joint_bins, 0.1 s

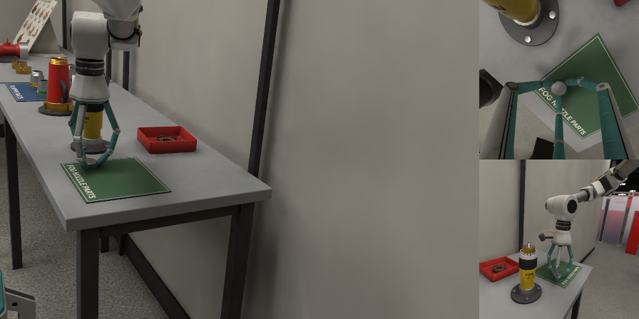R joints 62 45 -103 109 -121 68 -43, 337 -132 776, 0 0 -100, 44 -90 0, 29, tips 0 -21 199, 18 10 199, -19 11 200. Torso joints 471. Base. Camera 131 -1207 1189, 46 83 -33, 89 -45 10

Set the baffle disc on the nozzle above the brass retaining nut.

130 129 129 131 130 130 129 19 128 129 128 127 127 128 129 127 128 128 128 128 128
